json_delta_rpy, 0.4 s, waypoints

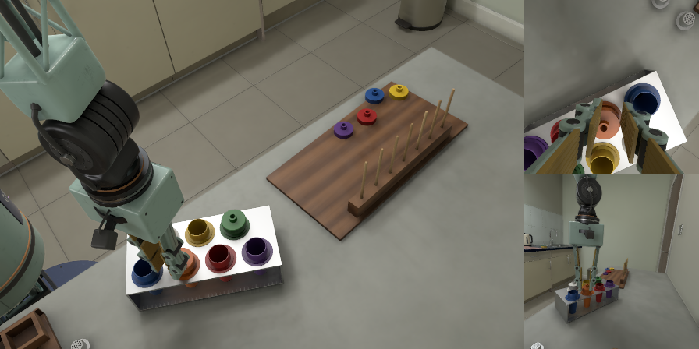R 276 -465 933, 0 0 -100, -34 94 0, 29. Base. Camera 174 -884 1633, 39 48 -79, 70 -71 -9

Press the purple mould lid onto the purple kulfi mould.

{"arm": {"position": {"x": 34.0, "y": 1.1, "z": 28.0}}, "base": {"forward": -0.1, "left": 0.0, "turn_left": 0.0}}
